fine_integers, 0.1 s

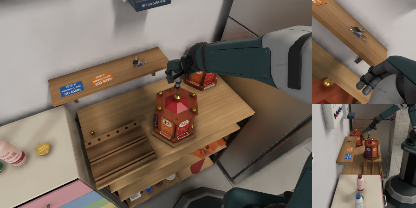R 354 -434 219, 0 0 -100, 54 -84 0, 27, tips 15 26 124, 24 67 125, 7 68 125. Base. Camera 317 54 730, 13 -58 -80, -98 -20 -1
35381,-43390,21878,30109,8838,-32,2667,1504,2569,12410,2391,6720,12522,651,6752,12478,0,0,0

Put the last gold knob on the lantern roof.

39300,-40643,22584,29708,10197,-66,2636,1493,2619,12408,2390,6720,12524,648,6761,12474,13,-1,1
